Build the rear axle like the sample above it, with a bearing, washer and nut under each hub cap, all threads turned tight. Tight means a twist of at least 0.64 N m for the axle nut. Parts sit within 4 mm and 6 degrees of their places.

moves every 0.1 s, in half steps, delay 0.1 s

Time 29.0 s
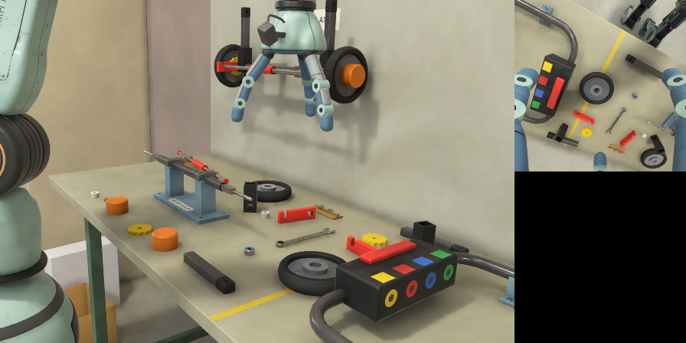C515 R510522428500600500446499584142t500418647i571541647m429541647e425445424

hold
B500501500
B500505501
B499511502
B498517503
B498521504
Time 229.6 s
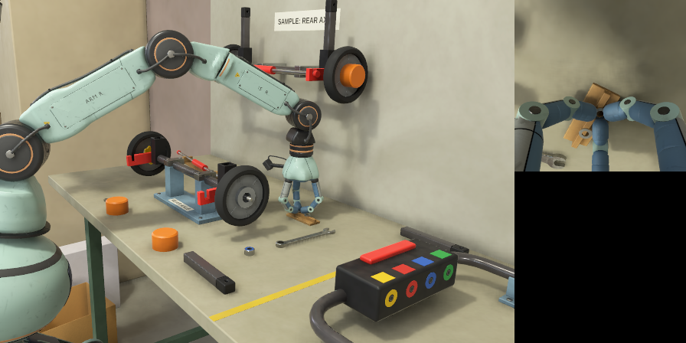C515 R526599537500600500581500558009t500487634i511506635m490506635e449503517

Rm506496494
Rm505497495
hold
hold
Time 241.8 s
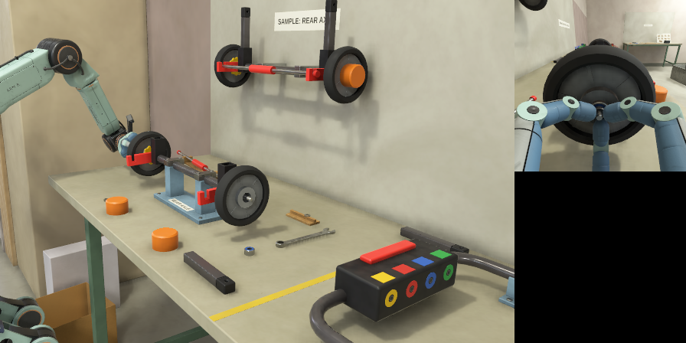C515 R413578606559501419430550449010t500486633i510506633m490507633e349507613

R504500496
hold
hold
R500500500t500502499i497499498m503498498
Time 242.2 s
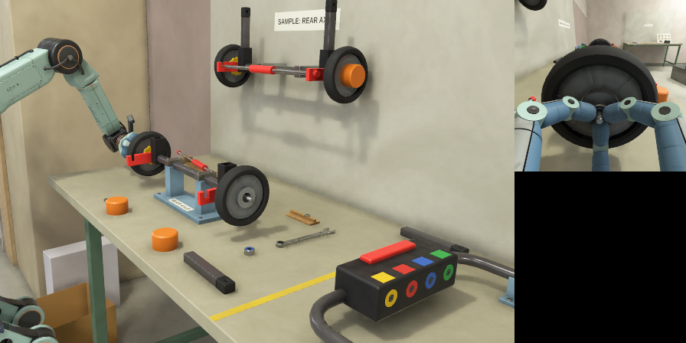C515 R414578605559501419430550449010t500486633i510506633m490507633e350507613

R499500501t500501500i500499500m501500500
Rt500498500i502501500m498501500
Rt500495500i504502500m496502500
Ri504503500m495503500
Rt500498500m496502500
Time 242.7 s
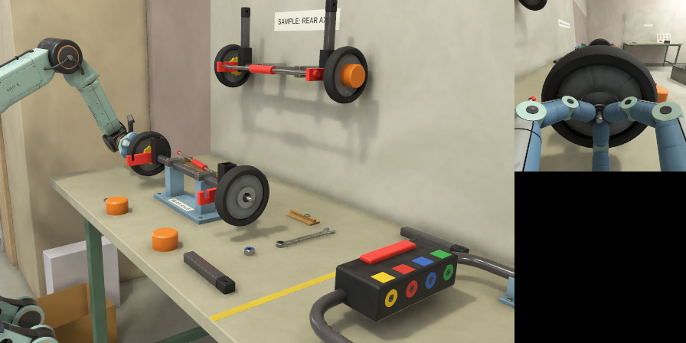C515 R414578605559501419430550449013t500484633i512507633m488507633e350507613

R496500504i502501500
R493500507t500506499i497498500m504497499
Rt500503498i497498498m504497497
R500502503t500504500i497498500m504498500
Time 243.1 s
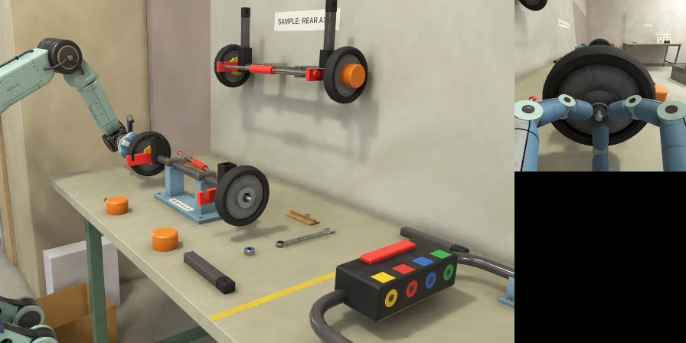C515 R413578606559501419430550449018t500483633i514509633m485509633e349507613

Rt500501500i498499499m502499499
Rt500502501i499499501m501500501
Rt500501499i498498499m502498499
Rt500500499i500500501m500499500
Rt500501500m500500501
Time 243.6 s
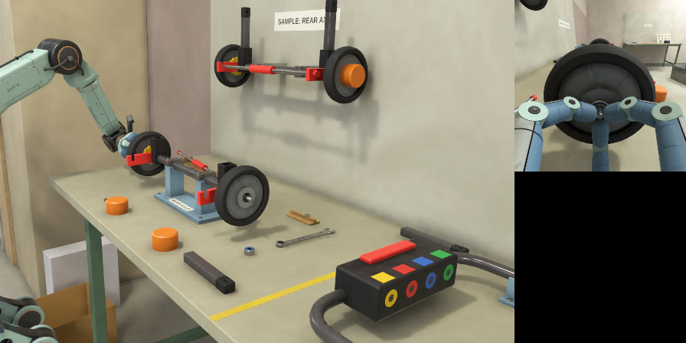C515 R413579606559501419430550449009t500487632i511506632m490506632e349508613

Rt500500501m499501501
hold
R501500499
R503500494
R504500493
R503500494
hold
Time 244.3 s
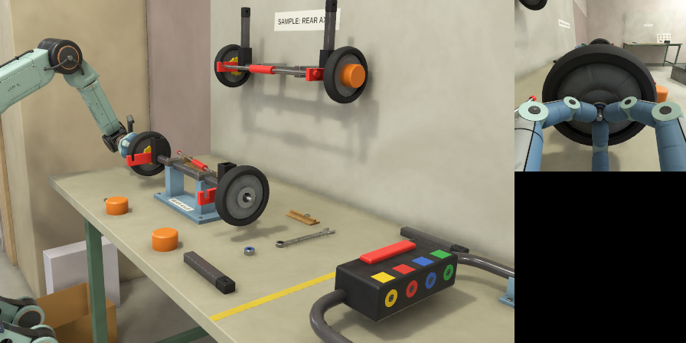C515 R413579605559501419430550449010t500487633i511506633m489506633e350507613

R501498499
hold
R500498500
R500498500
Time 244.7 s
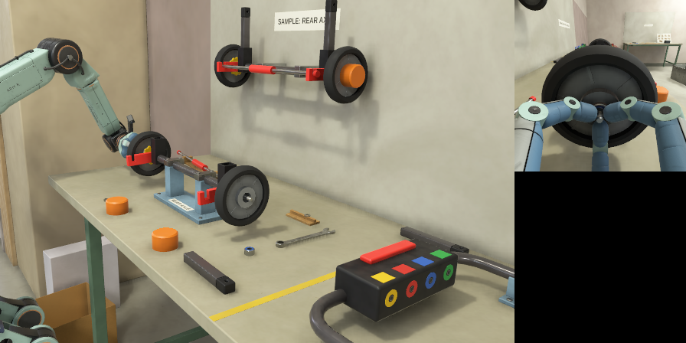C515 R414578605559501419430550449010t500487633i511506633m489506633e350507613

hold
R500498500
hold
hold
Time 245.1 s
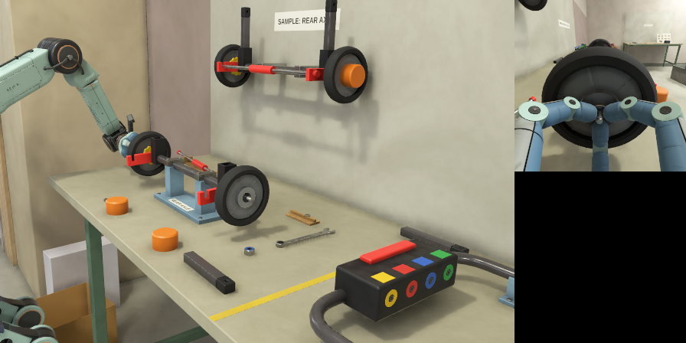C515 R414578605559501419430550449010t500487633i511506633m489507633e350507613

R497502503
R493502507t500494500i505503500m495503500
R489502515t500493500i506504500m494503500
R485502522
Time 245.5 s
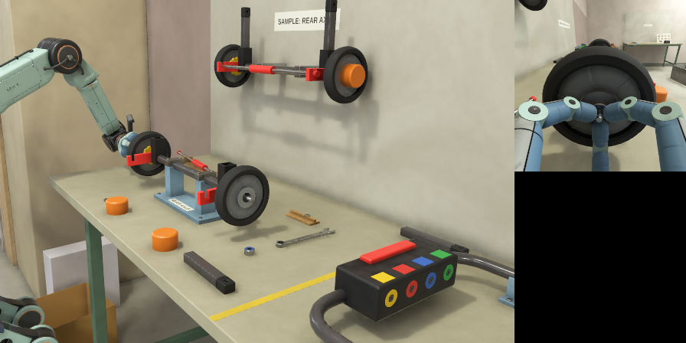C515 R413578606559501419430550449012t500486633i512507633m488507633e349507613

R484502523
R485500519
R492500512i501500500
hold
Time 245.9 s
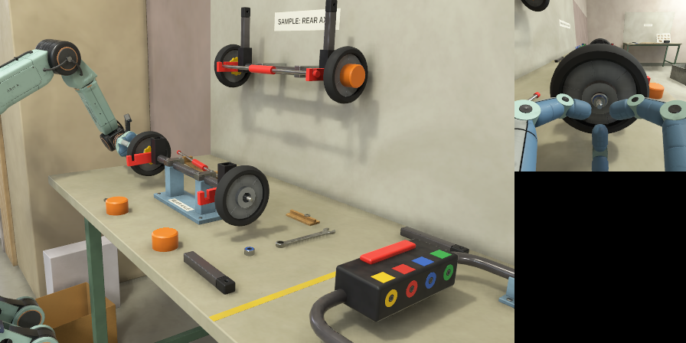C515 R410578610559501419430550449023t500480633i517510633m483510633e347508615

hold
hold
R487490496513502498500t500499500i501500500m499501500
R474476493527502495500
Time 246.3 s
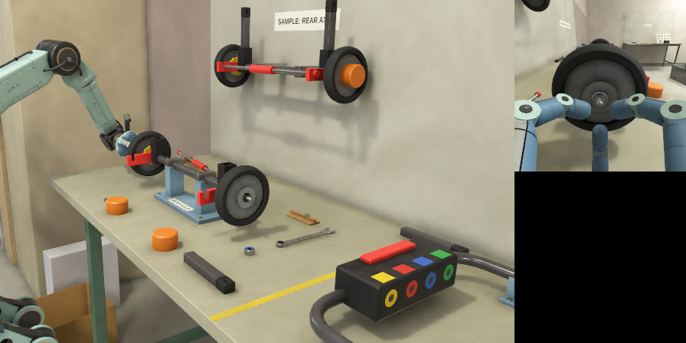C515 R409578611559501419430551450024t500480633i517510633m483510633e347509616

R461464489538502494500
R456458486546506494500
R451454485553510492500
R451456482553512492500
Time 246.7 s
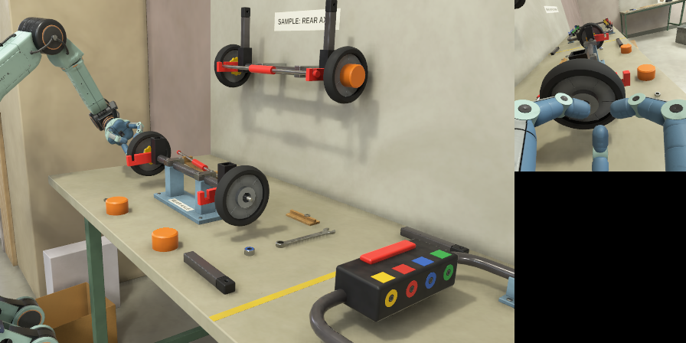C515 R400571608557523421432567470026t500479633i518510633m482510633e340493608

R455462481551514495500
R461470478551516495500
R468480470549520497500
R476488464548522498500
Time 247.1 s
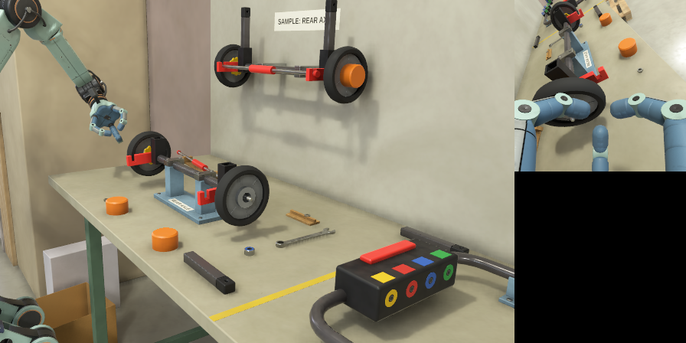C515 R391564604551550431434575506026t500479633i518510633m482511633e331476592

R484498458550524499500
R487508452548526501500
R494516448545528501500
R499524442544528502500
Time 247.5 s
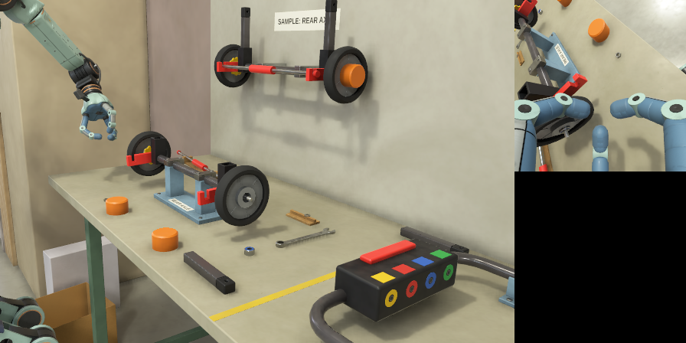C515 R387566593538576447441564549026t500479633i518510633m482511633e322464571

R503528440544530505500
R505530439543532507500
R504532436541534508500
R503532438539534511500
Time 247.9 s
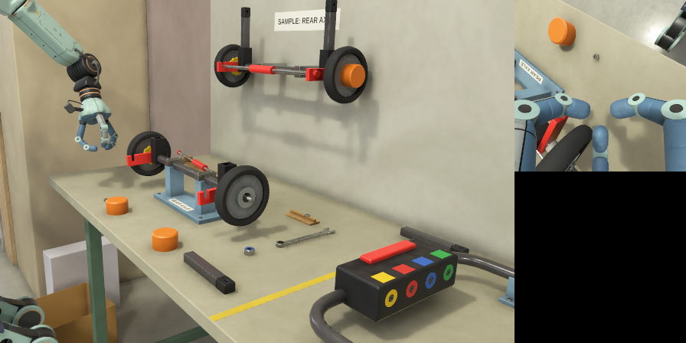C515 R387573582526590464452544576026t500479633i518510633m482511633e318462563

R503532438537536513500
R505532439536536514500
R506534440533538517500
R512538446530536517500
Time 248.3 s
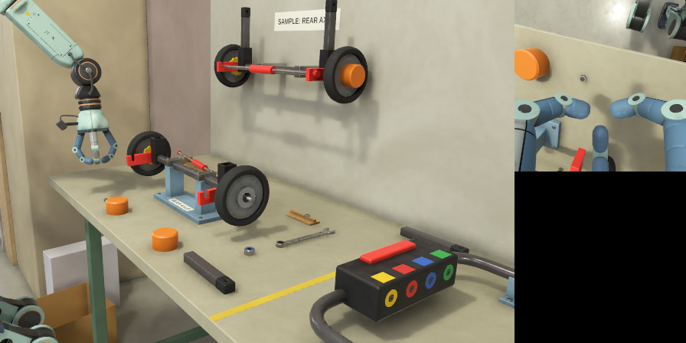C515 R387580569509599487474515595026t500479633i518510633m482511633e317461561

R528550455522524512500
R541562467510512507500
R536560482
R521548492500502500500
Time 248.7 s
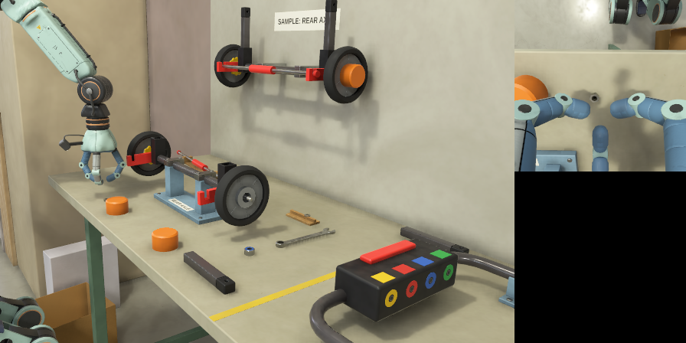C515 R394592560500600500489500599026t500479633i518510633m482511633e331465561

R508528497
R503508500
hold
hold
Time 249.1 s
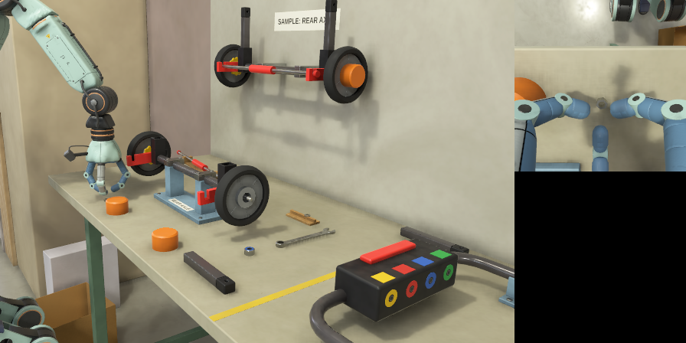C515 R396597560500600500489500599026t500479633i518510633m482511633e339468561

R499502501500490500500
R497508503500480500500
R497514503500480500500
R499520501500482500500
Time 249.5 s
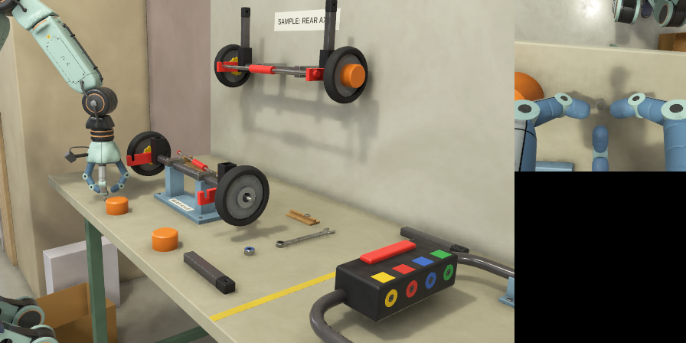C515 R395598560500600500480500598026t500479633i518510633m482511633e339468561

R500524500500488500500
R500522500
R499514501
hold
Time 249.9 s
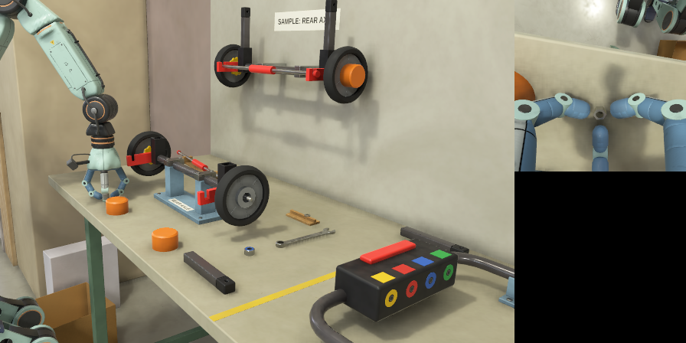C515 R395602560500600500473500596026t500479633i518510633m482511633e342470561

hold
Rt500505500i495498500m505497500
hold
Rt500505500i495498500
Rt500504500i495497500m505497500
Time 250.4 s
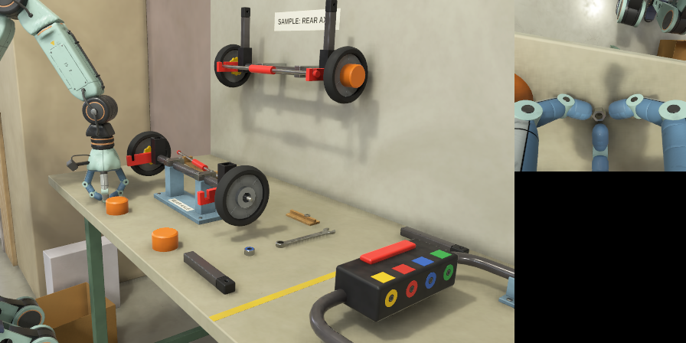C515 R395603560500600500473500596019t500483633i515509633m485509633e343470561

Rt500504500i495497500m505497500
Rt500504500i495497500m505497500
Rt500504499i495497499m505497499
Rt500501499i498498498m503498498
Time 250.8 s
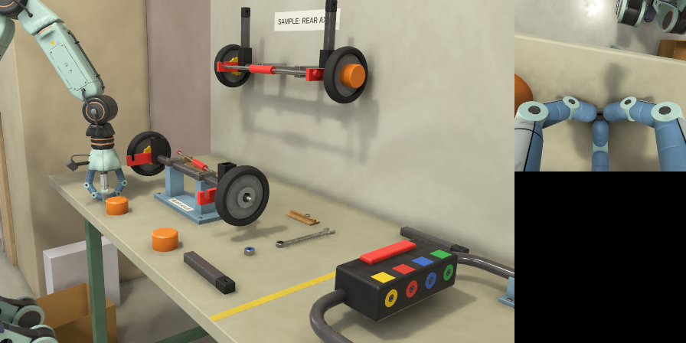C515 R395603560500600500474500596009t500487633i510506634m489506634e343470561

Rt500503497i495497495m505497495
hold
hold
Rm505497496
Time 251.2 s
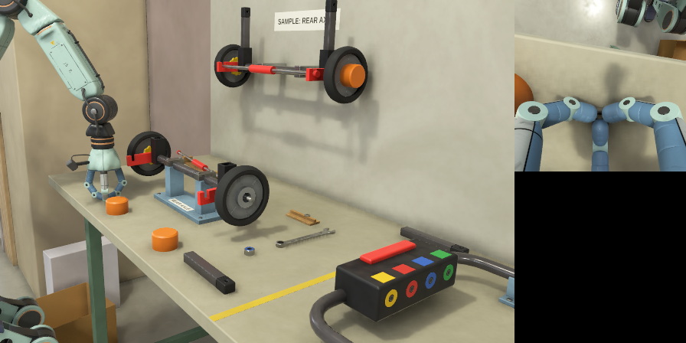C515 R395603560500600500474500596008t500487632i510506632m490506633e343470561

Rt500504498i494497496m506497496
Rt500505497i493496495m507496495
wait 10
R500488500
R500478500
R496476499499496499500
R490478502494488497500
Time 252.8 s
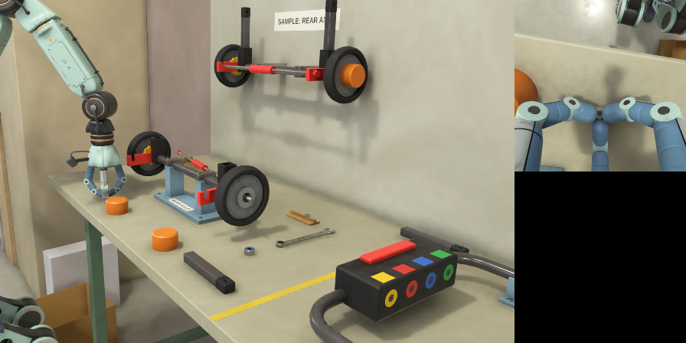C515 R395599560500600500473500596008t500487632i510506632m490506633e341469561

R482478505487476493500
R475476510481464491500
R477476522477458490500
R484476532474456490500
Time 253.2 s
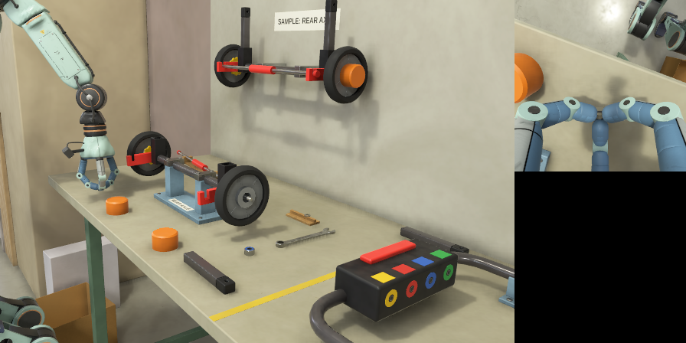C515 R391594562507599490454512588008t500487632i510506632m490506633e333466562

R490478540474454493500
R493480540473456497500
R495478541470456497500
R495478541470458497500
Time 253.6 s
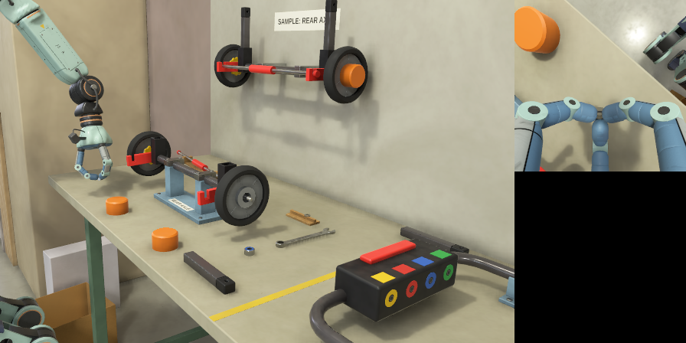C515 R389589570518595474429531562008t500487632i510506632m490506633e326464564

R493478543469458498500
R493478543466458501500
R495480541465462503500
R496480543466462504500
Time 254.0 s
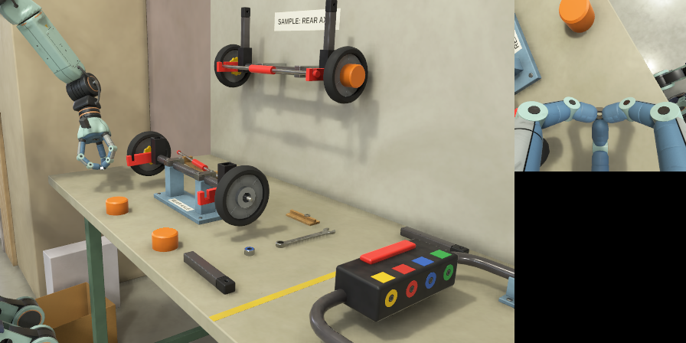C515 R388584578530586458414543527008t500487632i510506632m490506633e325464568

R493482543465462506500
R492480541462464509500
R493480540461466510500
R497482541461468510500
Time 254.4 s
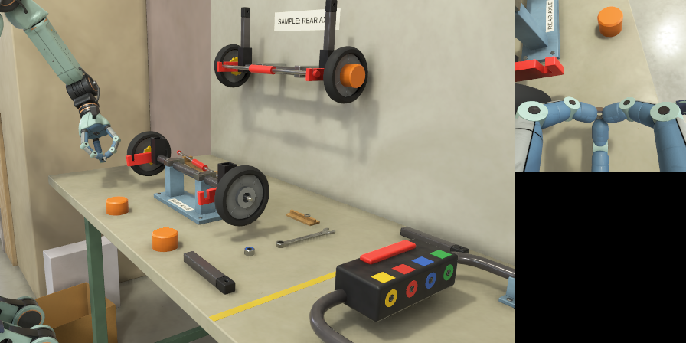C515 R387579587539574446409541489008t500487632i510506632m490506633e327467575

R500484538459470512500
R501486537458472513500
R507488537457472514500
R513492533457474514500
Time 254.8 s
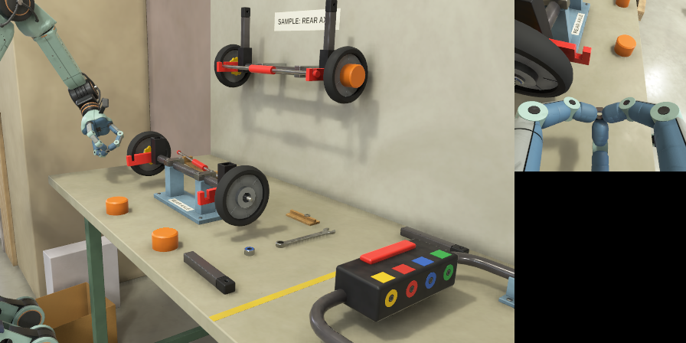C515 R387575596547559435412524458008t500487632i510506632m490506633e330472585

R517496529455476516500
R520496529454478517500
R524500527455480516500
R529502524454482517500
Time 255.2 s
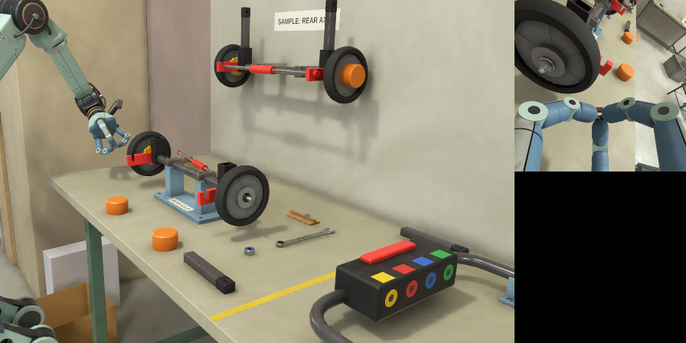C515 R391573602553542426420495440008t500487632i510506632m490506633e333479596

R536506523453484519500
R538508521453486519500
R540508521451488520500
R542508520451490520500
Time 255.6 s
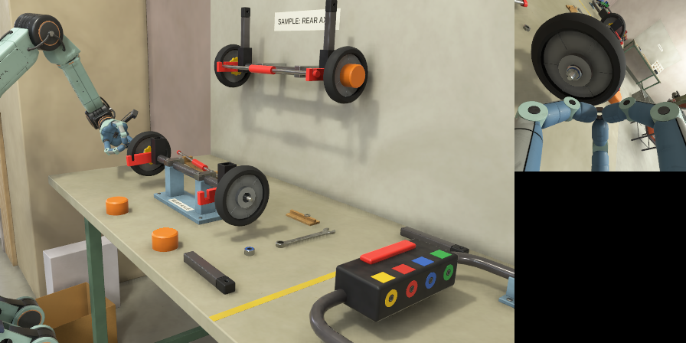C515 R399574607557522421431461439008t500487632i510506632m490506633e339491606

R540508518454492520500
R537510515455494519500
R529516507468496514500
R521522501481498509500
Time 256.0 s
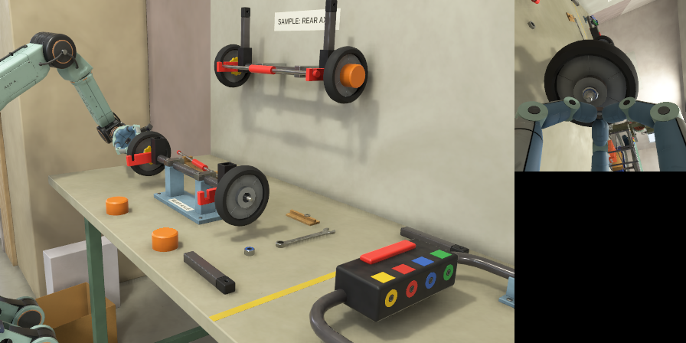C515 R408575611558504419441433454008t500487632i510506632m490506633e345503614

R510514498
R503504500497500500500m506495495
R500500500
hold
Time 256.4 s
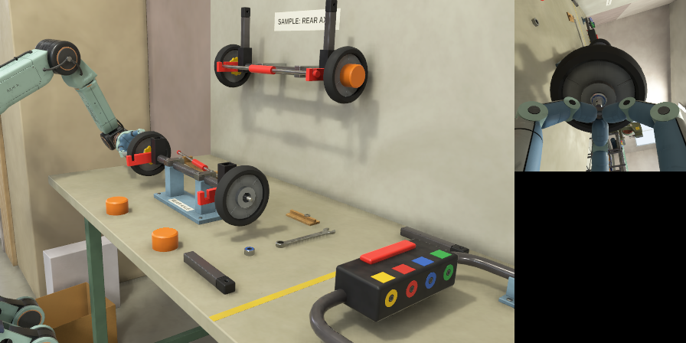C515 R410578611558500419443429459008t500487632i510506632m490505633e347508615

hold
R504500496
R507500490
R508500488
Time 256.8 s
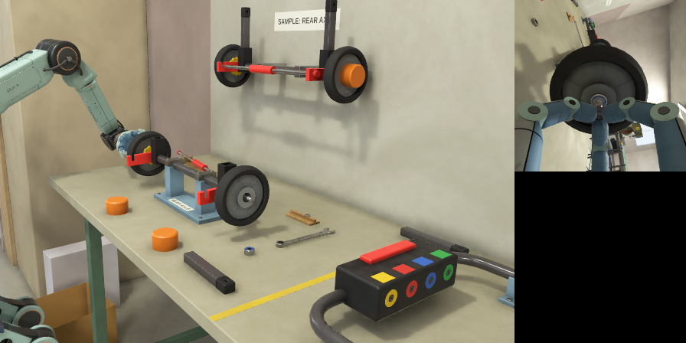C515 R410578610559500419443429459008t500487632i510506632m490505633e348508615

R507500490
R505500494
R503500497
hold
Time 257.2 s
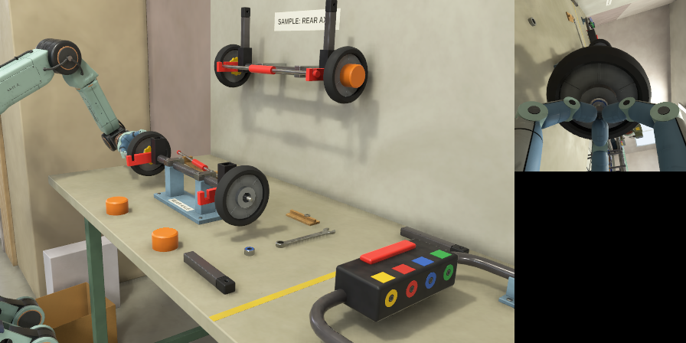C515 R412578608559500419443429458008t500487632i510506632m490505633e349508614

hold
R501500499t500507495i491494494m509494493
R503500497t500508494i491494493
R503500494i490494493m510493493
R503500494505500494500
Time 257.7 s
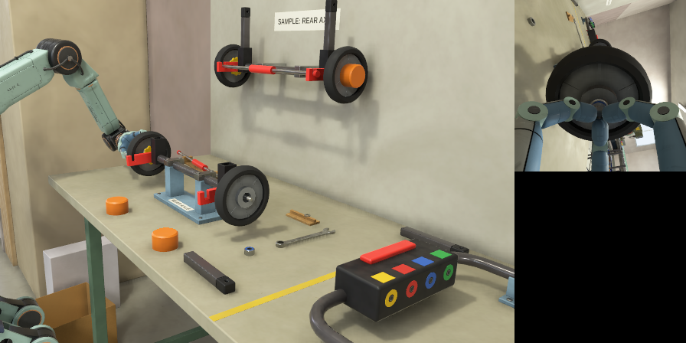C515 R412578607559500419443429459007t500487632i510505632m490505633e349508614

R501500499529500459500
R501500499555500423500
R501500499568500405500
R501502499570500407500
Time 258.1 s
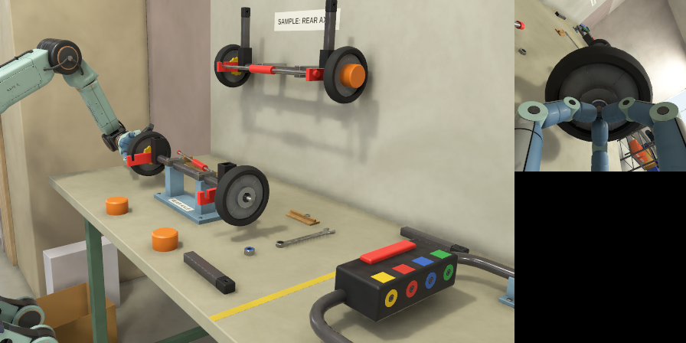C515 R412578607559500419423469444007t500487632i510505633m490505633e349508614

R501502499570500404500
R501502499570500404500
R501502499570500404500
R503502500570500407500
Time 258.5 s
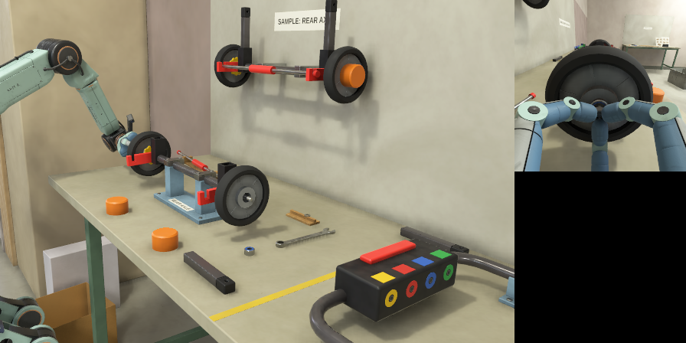C515 R412578607559500419433556451007t500487632i510505633m490505633e349508614

R503502500570500407500
R503502500568500405500
R503500500568500405500
R503500500570500407500
